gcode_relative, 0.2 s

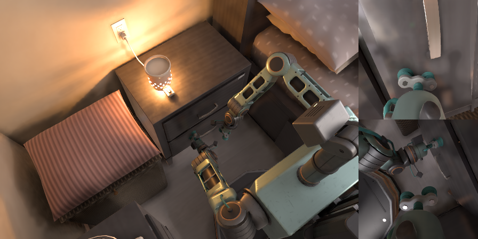R 469 -49 257, 8 20 -98, 97 -26 2, 40. L 615 61 123, 99 -4 -16, -13 45 -88, 40. Camera 42 390 1595, 42 -19 -88, -55 -83 -8

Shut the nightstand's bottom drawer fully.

T2 G91 G1 X-26.9 Y-0.2 Z2.8
